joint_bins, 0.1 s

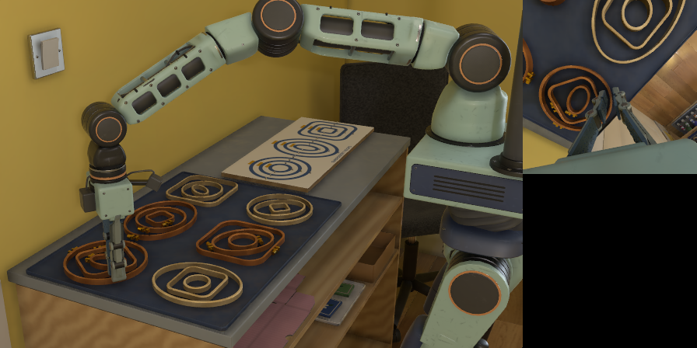R joints -21 77 36 52 -41 61 0, 572 383 36, 0 0 -100, -79 61 0, 15. Torso joints 432. Base. Camera -181 1297 693, 41 -83 -38, -90 -44 0

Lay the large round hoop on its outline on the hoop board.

128 128 128 128 128 127 128 27 128 128 128 128
